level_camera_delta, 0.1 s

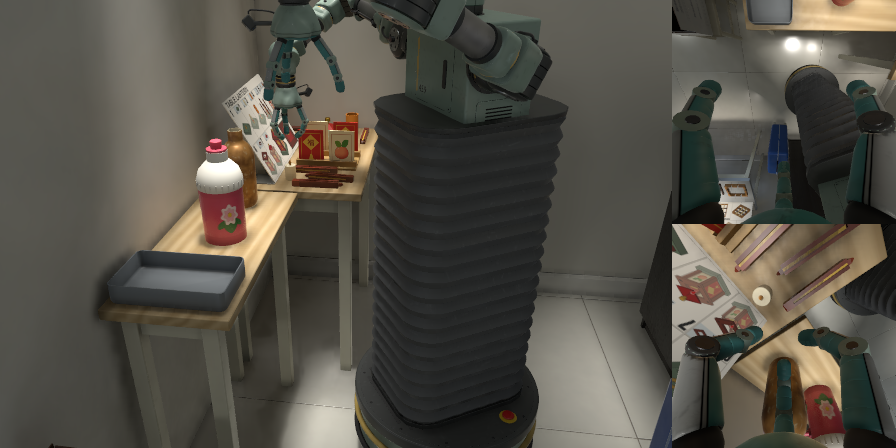R -155 553 1726, 1 100 -1, 26 -1 -97, 44, tips 0 -36 145, 23 13 144, -23 13 144. L -78 262 1125, 0 100 0, -37 0 93, 142, tips 0 82 147, 71 -41 147, -71 -41 147. Base. Camera 1465, -1 45 89, 100 2 0

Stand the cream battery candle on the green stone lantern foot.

R495552545501502501503t500499501i509505502m491505502 L500500500 B500500500
